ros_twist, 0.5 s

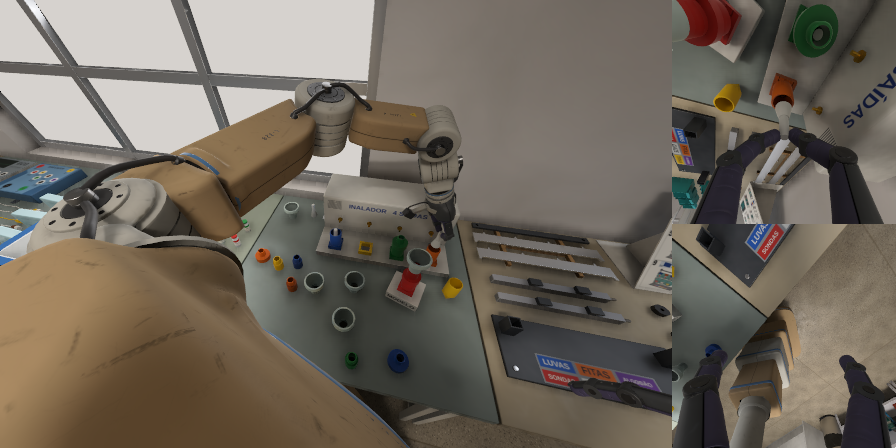R 336 -197 236, -10 3 -100, -27 -96 0, 126, tips 0 -74 146, 0 74 147. L 566 172 155, 32 -19 -93, 52 85 0, 7, tips 0 13 145, 0 -11 146. Base. Head 48 45. Camera 74 60 610, 47 52 -72, 74 -67 0

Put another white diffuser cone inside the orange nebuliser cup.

right_twist: {linear: {x: 0.000, y: 0.000, z: 0.000}, angular: {x: 0.00, y: 0.00, z: 0.00}}
right_gripper: {position: 0.126}
right_thumb: {thumb_x: 0.000, thumb_y: 0.000, thumb_z: 0.000}
right_index: {index_x: 0.000, index_y: 0.000, index_z: 0.000}
left_twist: {linear: {x: -0.001, y: -0.003, z: -0.016}, angular: {x: 0.00, y: 0.00, z: 0.00}}
left_gripper: {position: 0.000}
left_thumb: {thumb_x: 0.000, thumb_y: 0.000, thumb_z: 0.000}
left_index: {index_x: 0.000, index_y: 0.000, index_z: 0.000}
cmd_vel: {linear: {x: 0.000, y: 0.000}, angular: {z: 0.000}}
head: {pan: 0.00, tilt: 0.00}
